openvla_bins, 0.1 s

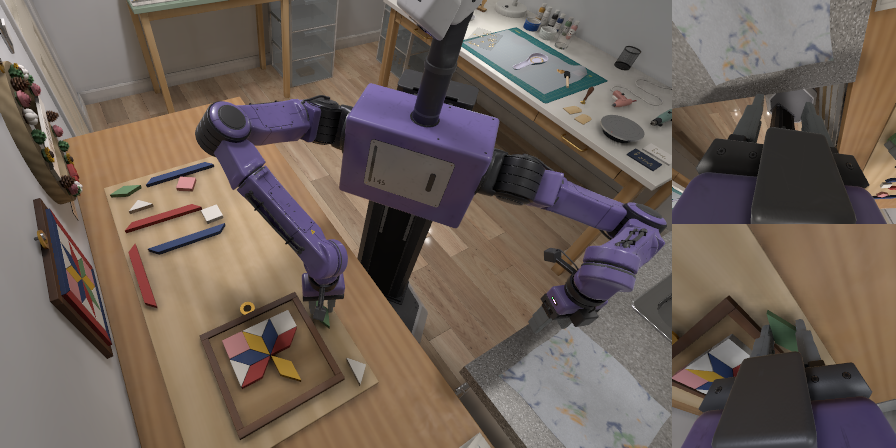R -37 205 989, -7 63 77, 99 -4 12, 33. L 452 209 841, -7 63 77, -98 9 -17, 55. Base. Camera 934, 7 -63 -77

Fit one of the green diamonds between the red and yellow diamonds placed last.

122 131 115 129 132 134 0 128 128 128 128 128 128 150 128 128 128
